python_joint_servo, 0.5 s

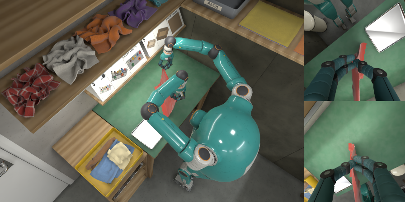R joints 91 56 -60 76 -88 97 -14, 563 -219 249, 5 8 -100, -57 -82 -9, 0, tips 0 -6 143, 12 5 145, -12 6 145. L joints 113 27 -79 98 -75 85 145, 353 -76 226, 0 1 -100, 63 78 1, 0, tips 0 5 145, 12 -7 145, -12 -5 147. Torso joints 478. Base. Camera 41 611 1422, 31 -41 -86, -78 -62 1
right.servo_j([1.589, 0.969, -1.039, 1.329, -1.533, 1.697, -0.250])
right.gripper.move(0.000)
right.move_thumb(0.000, -0.006, 0.143)
right.move_index(0.012, 0.005, 0.145)
right.move_middle(-0.012, 0.006, 0.145)
left.servo_j([1.975, 0.472, -1.372, 1.715, -1.312, 1.479, 2.532])
left.gripper.move(0.000)
left.move_thumb(0.000, 0.005, 0.145)
left.move_index(0.012, -0.007, 0.145)
left.move_middle(-0.012, -0.005, 0.147)
torso.move(0.478)
base.move(0.000, 0.000, 0.000)

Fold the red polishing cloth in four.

right.servo_j([1.534, 1.037, -1.047, 1.414, -1.535, 1.693, -0.248])
right.move_thumb(0.000, 0.005, 0.137)
right.move_index(0.012, -0.003, 0.141)
right.move_middle(-0.012, -0.004, 0.141)
left.servo_j([1.968, 0.390, -1.394, 1.704, -1.345, 1.438, 2.593])
left.move_thumb(0.000, -0.011, 0.136)
left.move_index(0.012, 0.002, 0.141)
left.move_middle(-0.012, 0.010, 0.140)
